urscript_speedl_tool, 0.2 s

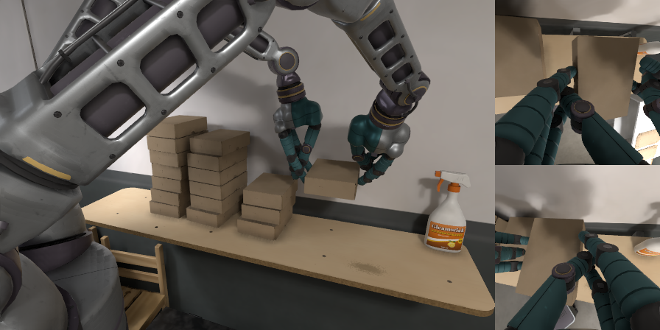R 351 289 900, 3 75 66, 95 17 -25, 0, tips 0 38 222, 37 15 249, 0 56 251, -37 16 249. L 206 303 951, 29 95 8, 88 -24 -40, 0, tips 0 -37 227, 37 -15 249, 0 -58 252, -37 -16 249. Camera 1658, 0 30 95, 100 1 0

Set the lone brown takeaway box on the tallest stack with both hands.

speedl(in_tool([0.109, -0.198, -0.065, 0.00, 0.00, 0.02]), a=5) # right
rq_move(255) # right
set_thumb([0.000, 0.001, -0.005]) # right
set_index([0.000, 0.000, 0.000]) # right
set_middle([0.000, 0.000, 0.000]) # right
set_ring([0.000, 0.000, 0.000]) # right
speedl(in_tool([0.048, -0.134, -0.189, 0.00, 0.01, 0.02]), a=5) # left
rq_move(255) # left
set_thumb([0.000, 0.000, 0.000]) # left
set_index([0.000, 0.000, 0.000]) # left
set_middle([0.000, 0.000, 0.000]) # left
set_ring([0.000, 0.000, 0.000]) # left
